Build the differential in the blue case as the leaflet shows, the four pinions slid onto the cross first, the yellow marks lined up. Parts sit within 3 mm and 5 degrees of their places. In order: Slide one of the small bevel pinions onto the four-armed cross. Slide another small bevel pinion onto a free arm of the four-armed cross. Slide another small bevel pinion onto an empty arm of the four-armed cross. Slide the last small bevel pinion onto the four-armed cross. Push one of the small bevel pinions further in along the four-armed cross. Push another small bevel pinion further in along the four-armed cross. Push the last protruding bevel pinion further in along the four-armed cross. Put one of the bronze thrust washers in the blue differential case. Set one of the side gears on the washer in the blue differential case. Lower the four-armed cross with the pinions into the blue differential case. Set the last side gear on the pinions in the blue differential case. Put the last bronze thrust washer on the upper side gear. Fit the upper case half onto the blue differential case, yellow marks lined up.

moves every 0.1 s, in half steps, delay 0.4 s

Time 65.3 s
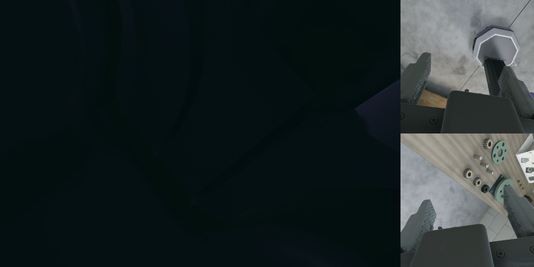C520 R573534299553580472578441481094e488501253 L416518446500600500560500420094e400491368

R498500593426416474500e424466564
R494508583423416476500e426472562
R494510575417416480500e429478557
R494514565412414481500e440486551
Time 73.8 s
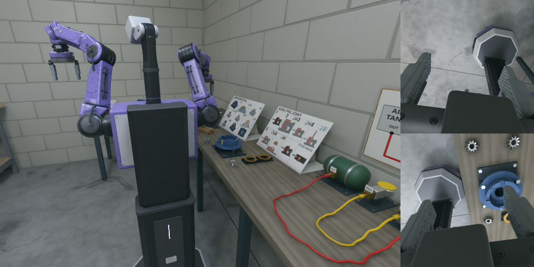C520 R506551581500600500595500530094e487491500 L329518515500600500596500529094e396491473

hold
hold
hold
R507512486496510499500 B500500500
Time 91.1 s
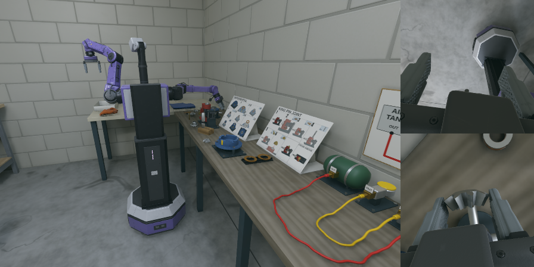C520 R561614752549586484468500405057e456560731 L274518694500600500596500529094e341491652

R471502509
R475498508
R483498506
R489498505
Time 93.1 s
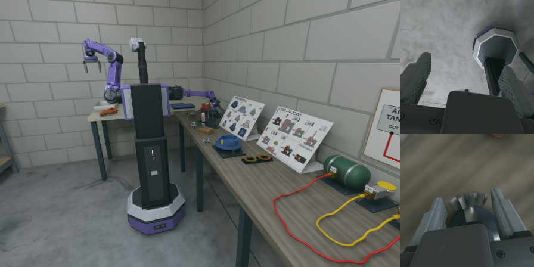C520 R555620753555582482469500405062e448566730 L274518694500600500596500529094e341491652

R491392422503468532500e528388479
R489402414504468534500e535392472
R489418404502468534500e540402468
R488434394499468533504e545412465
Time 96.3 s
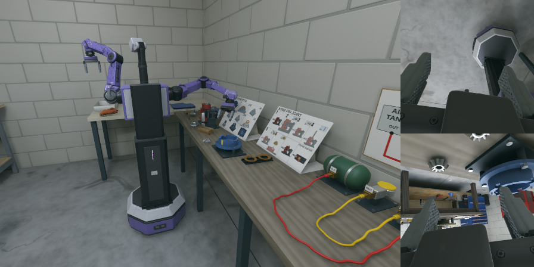C520 R544602604466569436589501454084e509542701 L274518694500600500596500529094e340492652

hold
R502502500500498498500
hold
hold
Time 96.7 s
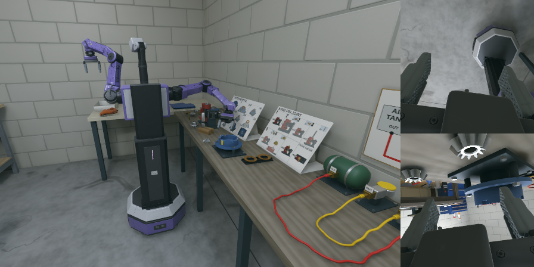C520 R544616595472558424594501467084e513549698 L274518694500600500596500529094e340492652

hold
R505524495498496500488
R510548491498494500500
R514568489498492500500
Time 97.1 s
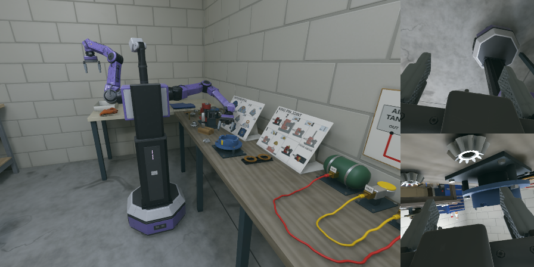C520 R544617594474558423595500468084e513550697 L274518694500600500596500529094e340492652

R514570489500492498500
R510560491500494498500
R505546497
R500532498
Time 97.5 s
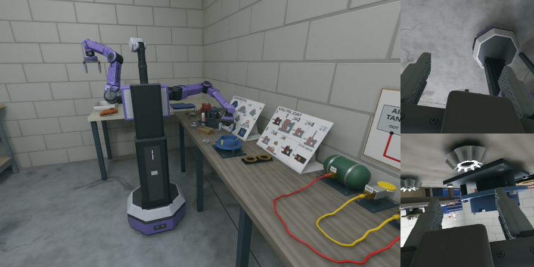C520 R545622594475557422595500470072e514551697 L274518694500600500596500529094e340492652

R500524500
hold
hold
hold
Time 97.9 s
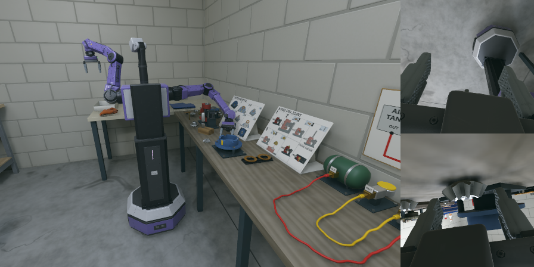C520 R547631592478557421596500473072e516554693 L274518694500600500596500529094e340492652

hold
R498500500500500500460
R500500500500500500460
R500500500500500500460
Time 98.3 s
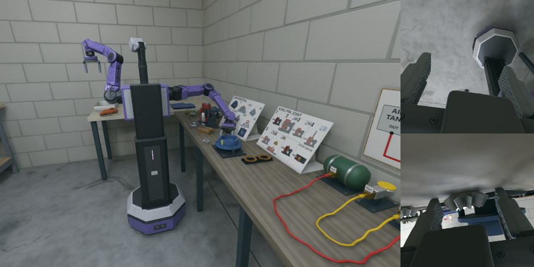C520 R547634592478557421596500473072e517555692 L274518694500600500596500529094e340492652

R500500500500500500490
R500500500500500500490
R500500500500500500490
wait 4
R500468500
R501434504502498500500
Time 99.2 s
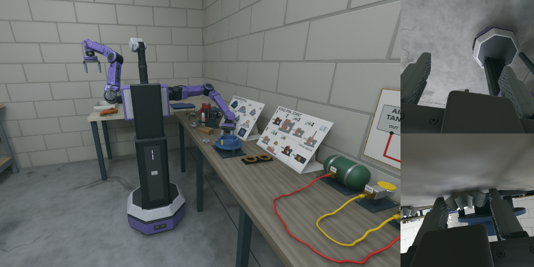C520 R547634592478557421596500473057e517555692 L274518694500600500596500529094e340492652

R502398516506490499500
R501380533510484498500
R502372545514476497500
R502370553516474496500
R502372555518472498500
R503372557518472498500e425408540
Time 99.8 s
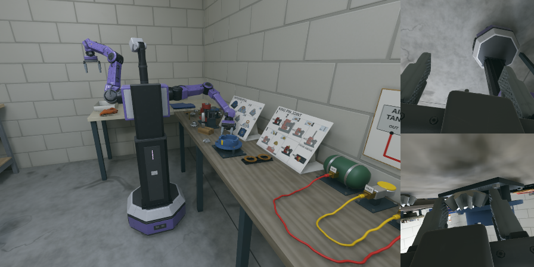C520 R547626593479558421597500475057e515552695 L274518694500600500596500529094e341492652

R503372559520470499500e421408530
R502374561520470499500
R501384567519470502500
R501396576519470502500
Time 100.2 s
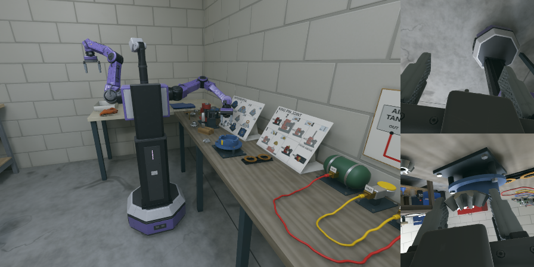C520 R548604601492565424599500489057e504538705 L274518694500600500596500529094e341492652

R501414588519470502500
R502430600519470504500e410448512
R501452615519470504500e410460512
R502468627518470506500e412470512
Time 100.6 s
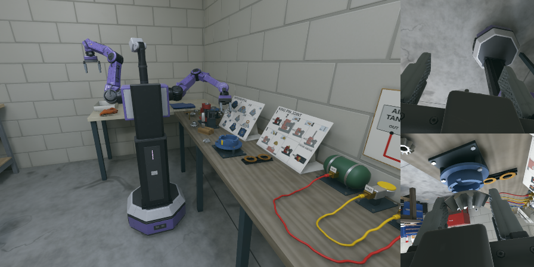C520 R548584611505573432600499506057e491523709 L274518694500600500596500529094e341492652

R500484637518470506500e414476509
R500494644518470506500e419480506
R499500648518470508500e427484502
R497502650518468508500e434484499
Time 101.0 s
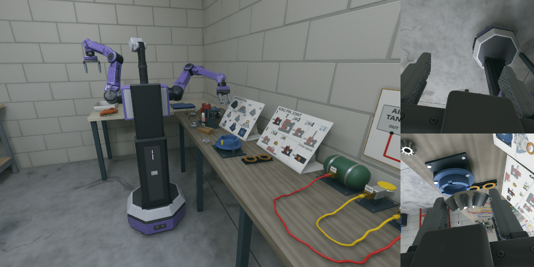C520 R548571627515580442597499523057e476514711 L274518694500600500596500529094e341491652

R498502652519468510500e443486494
R498502652517468511500
R496504653517470511500
R496504653515470511500e473488488
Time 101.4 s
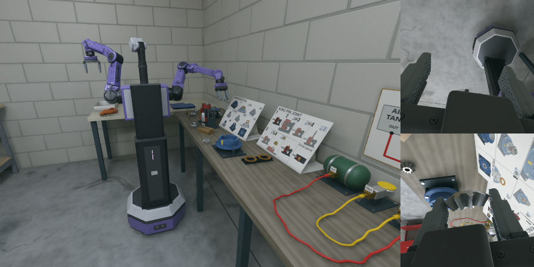C520 R548569650521586453592499540057e462510712 L274518694500600500596500529094e341491652

R496502653515470513500e483488489
R495502651515468513500e494490491
R496502653516468515500e504490491
R493504651516468515500e513494493
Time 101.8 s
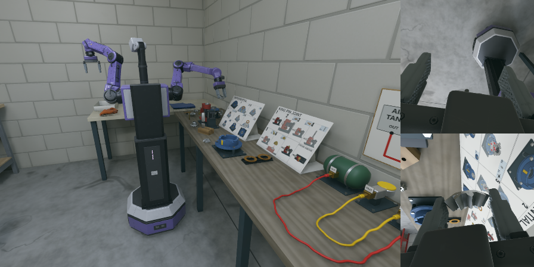C520 R547570674523591466583499555057e453508711 L274518694500600500596500529094e341491652

R493504651514470515500e521496495
R493508649514470515500e529500500
R494520645514470515500
R493534639512470516500
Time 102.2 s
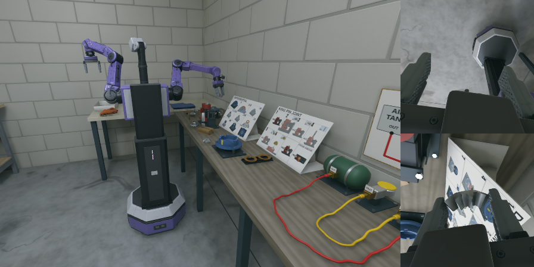C520 R546570699522595478573500569057e451506710 L274518694500600500596500529094e341491652

R493552631512470516500
R492566627510470516500e554532521
R492582619510468518500e557542526
R491590613510470518500e560550528
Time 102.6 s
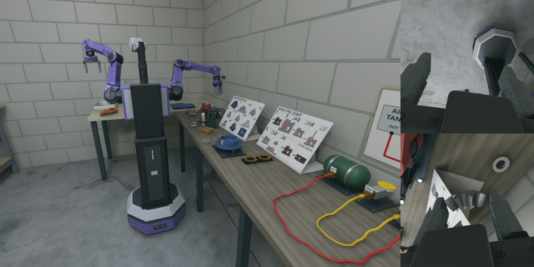C520 R545571723516598488560500580057e455506709 L274518694500600500596500529094e341491652

R493584594508474517500
R494568573507480513500
R496542544
R495520522503494503500
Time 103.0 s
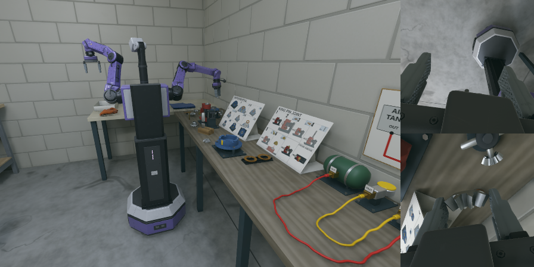C520 R544580743508600495545500589057e464510712 L274518694500600500596500529094e341491652

hold
hold
R500500500
hold
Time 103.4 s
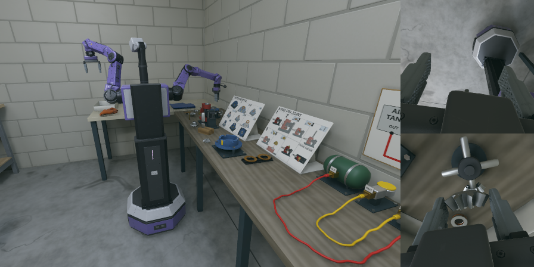C520 R543592757501600500533500594057e472517715 L274518694500600500596500529094e341491652

R495508503501500506500
R481520506505500515500
R468534511510498526500
R456548516512498534500
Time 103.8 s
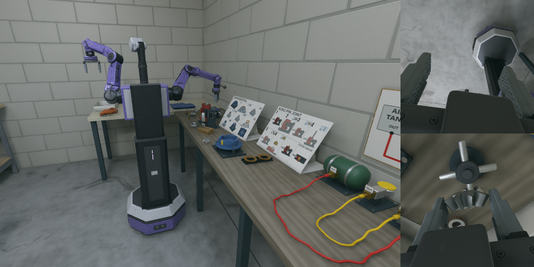C520 R542593758500600500532500595057e472518716 L274518694500600500596500529094e341491652

R451554517513498540500
R447558518514498544500
R445556519515498546500e555528488
R445556519516498545500
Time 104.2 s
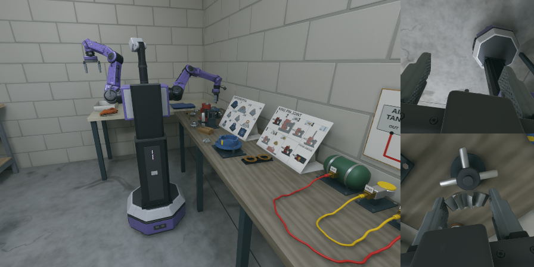C520 R540596759494600502532500595057e475518715 L274518694500600500596500529094e341491652

R449558518516498542500
R454562515513500540500
R468572511511500532500
R486586503507500521500
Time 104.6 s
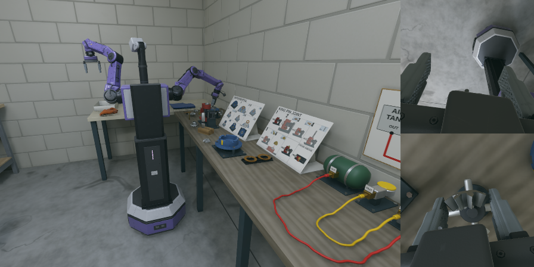C520 R532605761470595509531500595057e484521713 L274518694500600500596500529094e341491652

R505580497
R521554493
R527526492
R528506489
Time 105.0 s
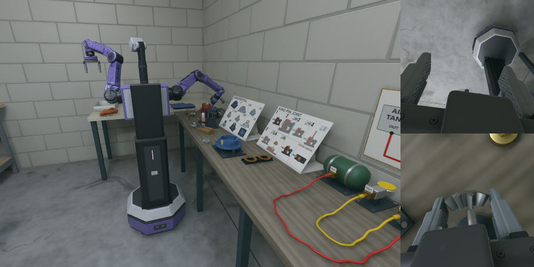C520 R524616764449585516530500595057e493529711 L274518694500600500596500529094e341491652

R524500490e509516496
R523500491500500500500
R517500494
hold
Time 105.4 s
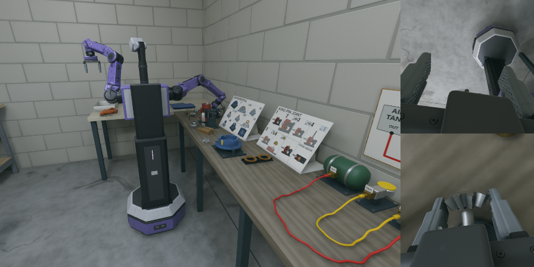C520 R526626764446582517530500595057e498538711 L274518694500600500596500529094e341491652

hold
hold
hold
R502500500500500500500
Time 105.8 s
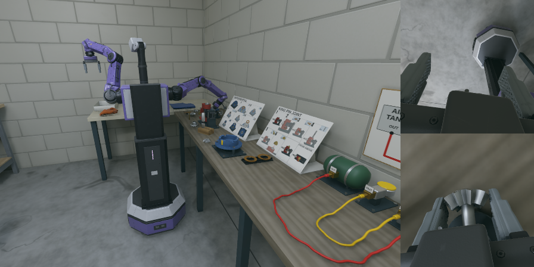C520 R529626763445582517530500596057e500540710 L273518694500600500596500529094e341491652

hold
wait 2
R503500497500500500510
R505502497500500500505
R507504494
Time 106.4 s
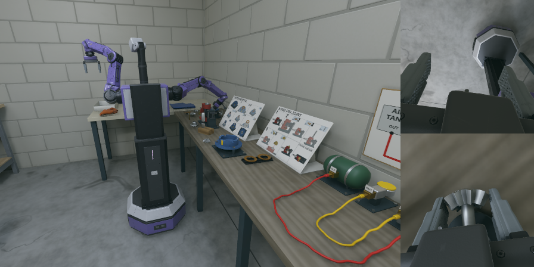C520 R529626763445582517530500595057e500540710 L273518694500600500596500529094e341491652

R503502497498500498500 L500500498
hold
hold
R498496500
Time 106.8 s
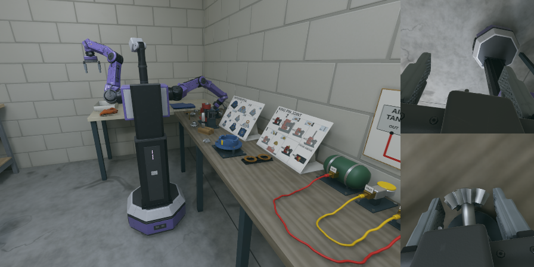C520 R530626762445582518530500595067e501540710 L274518694500600500596500529094e341491652

R500478500
R500456500
R500428492500504498500
R498406482499510494500
